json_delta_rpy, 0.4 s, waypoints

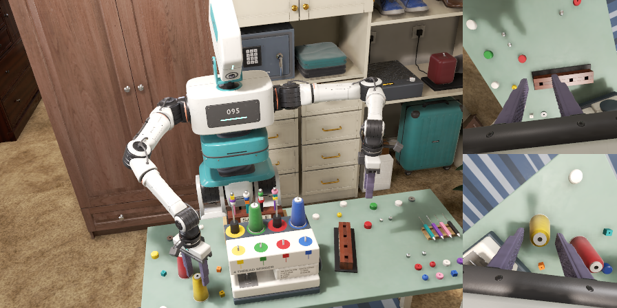R 572 -205 100, -1 0 -100, -71 -70 1, 61. L 400 447 232, 0 0 -100, 96 -27 0, 46. Base. Camera 1663 -105 1270, -84 5 -54, 11 99 -9

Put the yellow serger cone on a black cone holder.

{"right": {"position": {"x": -0.2, "y": -0.3, "z": -32.8}, "rotation": {"roll": 0.0, "pitch": -0.1, "yaw": 0.0}}, "left": {"position": {"x": -0.1, "y": 0.0, "z": -0.1}, "rotation": {"roll": 0.1, "pitch": 0.0, "yaw": -0.1}}}
